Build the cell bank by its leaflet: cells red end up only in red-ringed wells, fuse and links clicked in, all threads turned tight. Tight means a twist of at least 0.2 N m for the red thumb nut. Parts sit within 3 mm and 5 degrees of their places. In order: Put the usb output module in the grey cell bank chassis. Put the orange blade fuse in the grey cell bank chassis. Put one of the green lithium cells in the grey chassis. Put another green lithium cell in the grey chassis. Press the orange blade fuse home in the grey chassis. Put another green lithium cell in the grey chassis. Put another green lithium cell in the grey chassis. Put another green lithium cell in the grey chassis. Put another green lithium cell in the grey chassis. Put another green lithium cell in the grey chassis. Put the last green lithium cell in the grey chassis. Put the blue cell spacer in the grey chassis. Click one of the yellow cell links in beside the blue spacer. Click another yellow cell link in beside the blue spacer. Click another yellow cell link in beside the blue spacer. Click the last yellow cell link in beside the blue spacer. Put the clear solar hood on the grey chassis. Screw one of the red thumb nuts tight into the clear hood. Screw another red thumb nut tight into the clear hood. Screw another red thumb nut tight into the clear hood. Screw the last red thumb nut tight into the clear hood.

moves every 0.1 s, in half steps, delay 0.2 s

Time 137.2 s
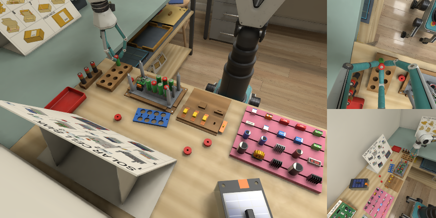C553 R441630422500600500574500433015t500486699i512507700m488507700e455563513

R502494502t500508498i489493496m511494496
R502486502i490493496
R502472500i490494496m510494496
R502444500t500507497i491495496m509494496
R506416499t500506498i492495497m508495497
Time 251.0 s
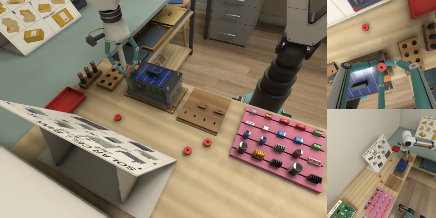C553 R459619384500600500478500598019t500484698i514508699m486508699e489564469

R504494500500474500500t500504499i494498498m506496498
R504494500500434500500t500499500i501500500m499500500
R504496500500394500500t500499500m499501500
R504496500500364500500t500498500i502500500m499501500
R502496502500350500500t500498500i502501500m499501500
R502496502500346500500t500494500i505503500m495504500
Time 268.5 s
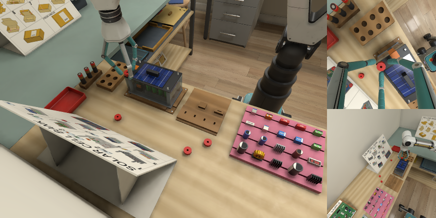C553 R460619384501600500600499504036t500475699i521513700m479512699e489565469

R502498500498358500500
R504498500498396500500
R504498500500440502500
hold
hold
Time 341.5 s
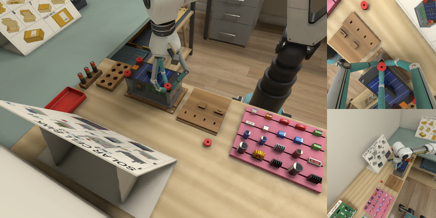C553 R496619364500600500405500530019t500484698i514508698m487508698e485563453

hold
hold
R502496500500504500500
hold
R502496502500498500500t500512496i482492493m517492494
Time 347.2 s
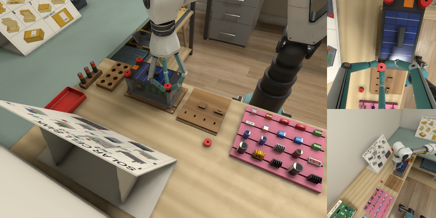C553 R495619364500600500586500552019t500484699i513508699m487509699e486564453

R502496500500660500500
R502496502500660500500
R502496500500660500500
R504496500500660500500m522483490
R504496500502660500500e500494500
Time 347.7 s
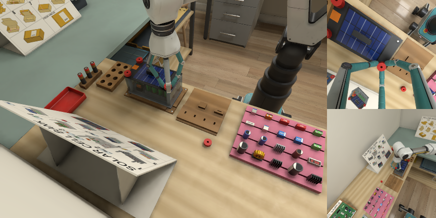C553 R495619364500600500584500446019t500485699i513508699m487509699e485564454

R504496500502660500500
R502496500500660500500
R502496502500658500500
R504496502500658500500
R504496502500660500500
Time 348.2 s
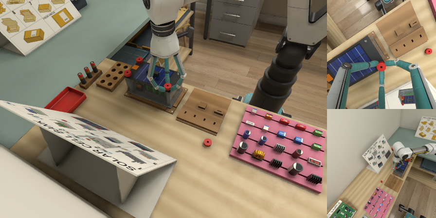C553 R495619364500600500500500400019t500484699i513508699m487509699e485563453

R504496502500660500500
R504496500500660500500e501496506
R504496500500660500500
R502496500500660500500
R504496500500660500500i478485490m522482490
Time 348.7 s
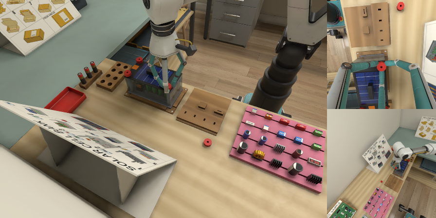C553 R495619364500600500406500465019t500484699i513508699m487509699e486564454

R504496500500660500500
R504496500500634500500
R504496500500586500500
hold
hold
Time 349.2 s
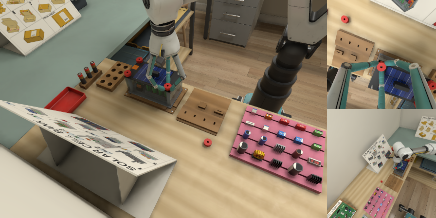C553 R495619364500600500425500566019t500484699i513508699m486508699e486563454

hold
hold
R504496500500490500500t500514496i483488493m517486493
R504496500500474500500t500505499i494496498m506495498
R504496500500434500500t500499500i501500500m500501500e500494502
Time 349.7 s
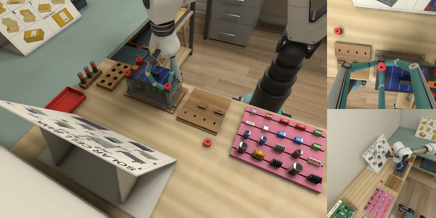C553 R495619364500600500438500579019t500484699i513508699m486508699e486564454

R504496500500394500500t500499500i501500500m499501500
R504496502500364500500t500498500i502500500m499501500
R502496502500352500500t500498500i502500500m499501500
R502496502500346500500t500494500i505501500m495503500
R502496500500344500500t500494500i505502500m495503500
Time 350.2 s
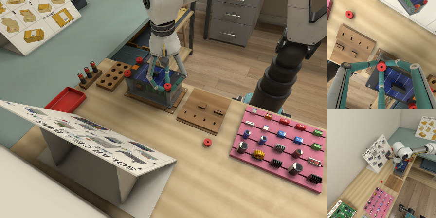C553 R496619364500600500408500540024t500482699i515511699m484509700e485563453

R502496500500344500500i504502500
R504498500500344500500i502501500m498501500e501498508
R504498500500344500500
R504498500500342500500
R504498500500342500500
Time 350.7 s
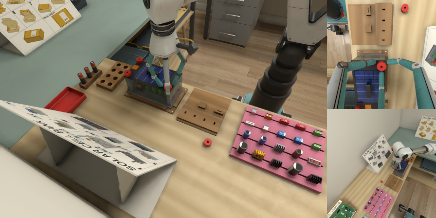C553 R495619364500600500415500447036t500475699i521512699m479512700e485564453

R502498500500342500500
R502496502500344500500
R502496502500344500500
R502496500500344500500e500498504
R504498500500344500500
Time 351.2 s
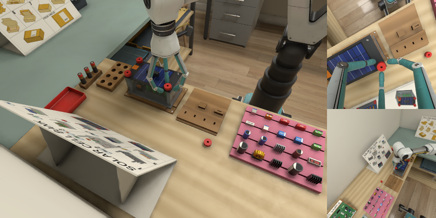C553 R496619364500600500518500402037t500475699i521512699m479513700e486564453

R504498500500342500500
R504496500500342500500
R502496502500342500500
R502498500500344500500e501498506
R502498500500344500500
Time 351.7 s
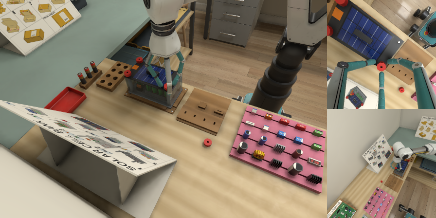C553 R496619364500600500596500471037t500475699i521512699m479513700e485564453

R504498500500344500500
R504498500500344500500
R504498500500342500500
R502496500498342500500
R504498502498350500500
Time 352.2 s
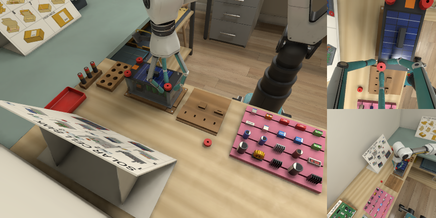C553 R496619364500600500570500571037t500475699i521512699m479513700e486564453

R502498502500392500500
R502498500500438500500
hold
R504498500
Re500492504
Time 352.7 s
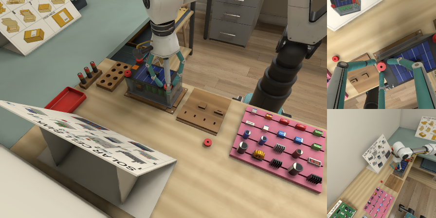C553 R495619364500600500490500599037t500475699i521512699m479513700e486565453

hold
hold
hold
hold
hold
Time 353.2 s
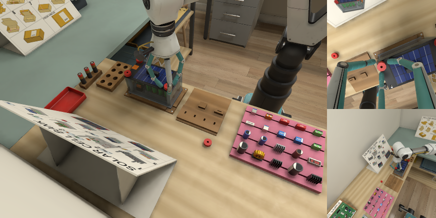C553 R496619364501600500486500599037t500475699i521512699m479513700e485564453

Rt500505500i495497500m505497500
Rt500511500i491495500
Ri496498500m505497500
Rt500504500i496498500m505497500
Rt500503499i495497499m504497499
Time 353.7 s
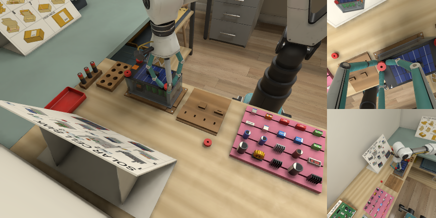C553 R496619364501600500486500599024t500482699i516509700m483510700e485564453

Rt500510496i485491495m513492495
Rt500514495i482489493m516490493
hold
R504496500500526502500i484489493m515491494
R502496500500574502500
R502496500500618500500m514491494
R502496500500644500500
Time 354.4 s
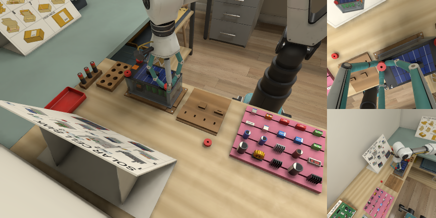C553 R496619364500600500489500599019t500484699i514508699m487509699e485564453

R502496502500654500500
R502496502500658500500t500514495i483489492m515489493
R502496502500658502500t500516494i480487491m517488492e501496504
R504496500500660502500t500518493i478486490m520487491
R504496500500660500500t500519493i478485489m521486490
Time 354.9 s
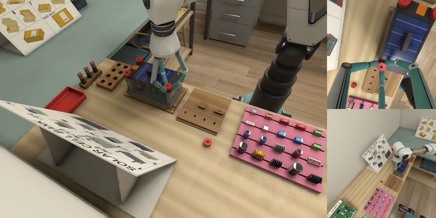C553 R496619364500600500573500569019t500484699i514508699m487509699e485564453

R504496500500660500500
R504496500500660500500t500518494i478485490
R504496500500660500500e500496500
R504496502500660500500
R504496502500658500500
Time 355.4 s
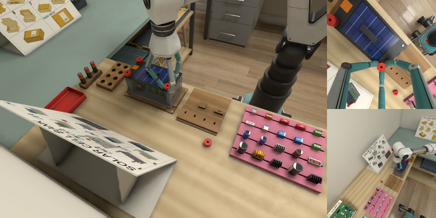C553 R495619364500600500594500466019t500484699i513508699m487509699e485564454

R504496502500658500500
R504496500500660500500
R502496500500660500500
R502496500500660500500e501496506
R502496500500660500500i478484489m520485491
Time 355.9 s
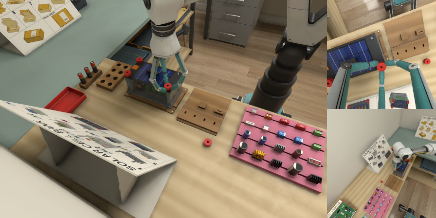C553 R496619364500600500512500401019t500484699i513508699m487509699e485564454

R504496500500660500500
R504496500500660500500
R504496500500658500500
R504496500500658502500
R504496500500660502500e501494506
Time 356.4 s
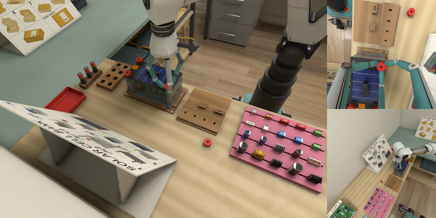C553 R495619364500600500416500445019t500484699i514508699m487508699e486564454

R504496500500660500500
R504496500500660500500
R504496500500632500500
R504496500500586500500
Rt500516495i482486492m515487494
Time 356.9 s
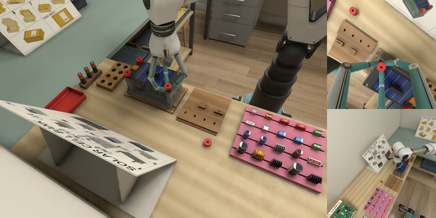C553 R495620364500600500414500550019t500484699i514508699m487508699e486563454

Rt500514496i484487493m513488495
Rt500513496i485488494m512489495
hold
Rt500515495i483487492m515487493
Rt500510497i489491495m509492496
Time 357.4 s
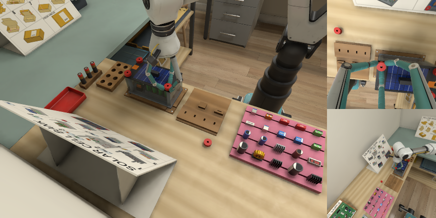C553 R496619364500600500438500579019t500484699i514508699m486508699e486563454

R504496500500490500500t500503499i496497499m503497499
R504494500500474500500t500499500i501500500m499500500
R502494500500434500500t500499500i501500500m499501500
R504494500500394500500t500498500i502500500m498501500
R504494500500366500500t500498500i502500500m498501500
R504496500500352500500t500494500i505503500m495503500
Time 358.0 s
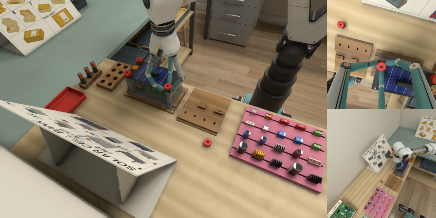C553 R496619364501600500423500564024t500482699i516510700m484509699e486563454

R502498500500346500500i505503500m495503500e500496504
R502498500500344500500
R502496500500344500500
R502496500500342500500t500499500
R504496502500342500500
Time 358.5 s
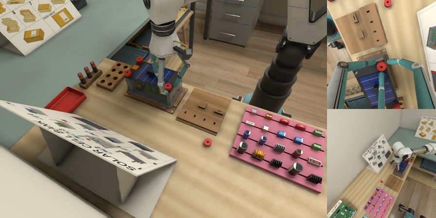C553 R496619364500600500406500467036t500476699i521512700m479512699e485563453

R504498502500342500500
R504498500500344500500
R502496500500344500500e501498508
R502498500500344500500
R502498500500344500500
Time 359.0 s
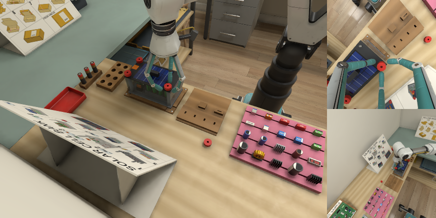C553 R496619364500600500486500401037t500475699i521512700m479512699e485564453

R504498502500342500500
R502498500500342500500
R502496500500342500500
R502496500500344500500
R504498500500344500500e500496504
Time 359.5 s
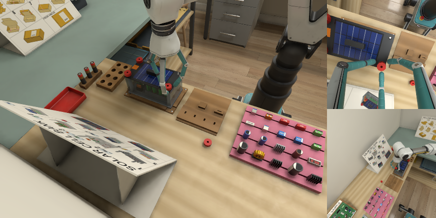C553 R496619364500600500581500442037t500475699i521512700m479512699e486564454

R504498500500344500500
R504496502500342500500
R504496502500342500500
R502496502498344500500
R502498500498344500500
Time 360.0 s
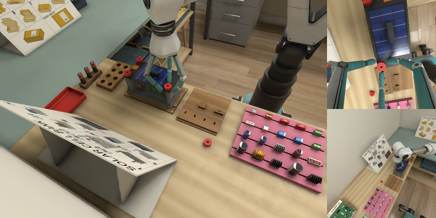C553 R496619364500600500589500545037t500475699i521512700m479512699e485564453

R502498500500344500500
R502498500500350500500e500498502
R504498500500390500500
hold
hold
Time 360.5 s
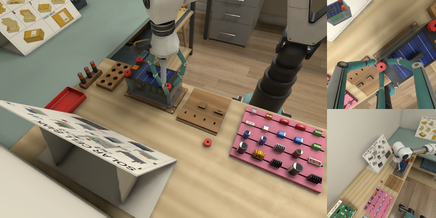C553 R496619364500600500504500600037t500475699i521512700m479513699e485565453

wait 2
R502498500
hold
Rt500505500i495497500m505497500
Rt500511500i491495500m509495500
Rt500503500i495497499m504497499
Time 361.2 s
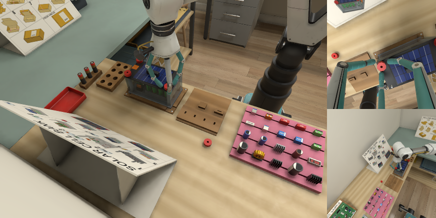C553 R496619364501600500486500599037t500475699i521512700m479512699e485564453

Rt500509497i487493496m512493496
Rt500514495i480489492m518489493
Rt500516495i479488492m520488492
R504496500500526502500
R504496500500572502500t500511497i483492494m516491494
R504496500500614500500t500510497
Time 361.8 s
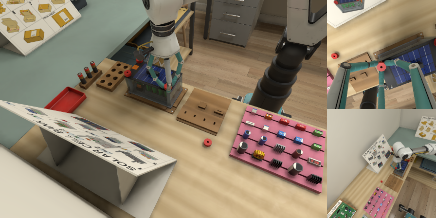C553 R495619364501600500486500599019t500484698i514507699m486508699e485564453

R504496500500640500500
R504498500500652500500m515490494
R504498500500656500500
R504498500500658500500t500512496i480492492m517488493e501494506
R504498500500658500500t500514495i477490491m520487492
